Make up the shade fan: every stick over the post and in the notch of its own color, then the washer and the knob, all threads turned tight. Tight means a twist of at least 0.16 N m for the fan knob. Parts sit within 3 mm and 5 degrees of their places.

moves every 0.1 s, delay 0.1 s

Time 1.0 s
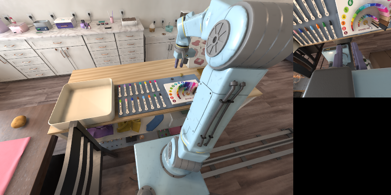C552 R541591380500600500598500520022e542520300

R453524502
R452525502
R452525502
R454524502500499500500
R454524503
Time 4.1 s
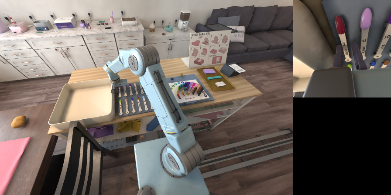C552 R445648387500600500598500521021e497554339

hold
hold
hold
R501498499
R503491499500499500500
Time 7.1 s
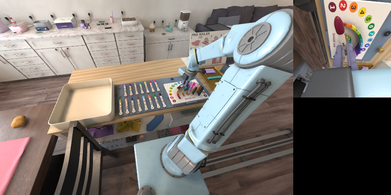C552 R565620372500600500452500588010e563525304

R500500500
hold
R501501499
R502502493500501500500
R503504488500502500500
R503505491
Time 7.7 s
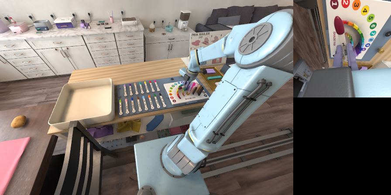C552 R566621371500600500450500587010e563524303

R501506497
R500507500
R500508500
R500515500
R500523500
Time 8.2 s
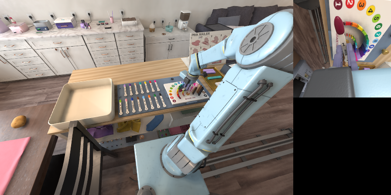C552 R567624369500600500451500587011e564525303

R500531500
R500533500
R500531500
R500526500
R500517500
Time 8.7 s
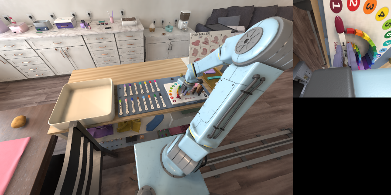C552 R567639369500600499451501587011e569530312

R500509500
R500504500
hold
hold
R500501500499500502500
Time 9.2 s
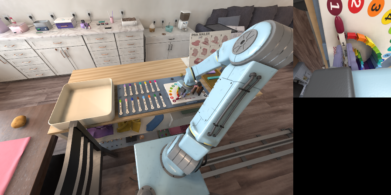C551 R567644369500600500451500587010e571531315

R500499500498500504500
R500497500498500504500
R500497500498500504500
R500500500498500502500
R500504499
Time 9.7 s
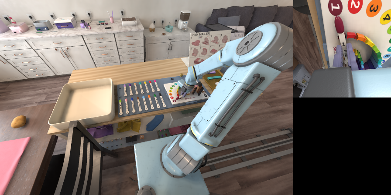C552 R567643369494600497451500587010e574532315

R500505500
R500504500
hold
hold
hold
R500501500500500500511
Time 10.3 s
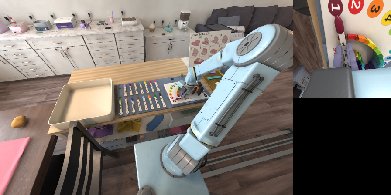C551 R567644369493600496451501587010e575533316

hold
hold
hold
R500498500
R500490499501501498500
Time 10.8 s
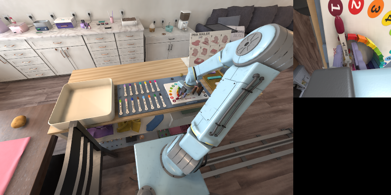C552 R567645369493600496451501587022e575533316

R499481499502501497500
R494474502502505496500
R489472507502511496500
R479475512501519497500
R472482515501526498500
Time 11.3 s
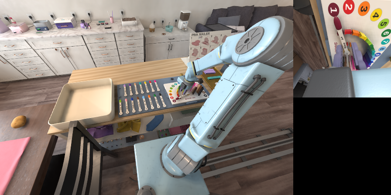C552 R564634370498600499459500591022e567528310

R469490517500528499500
R468494517500529499500
R468499517500529500500
R468500517500529500500
R469502516500529500500
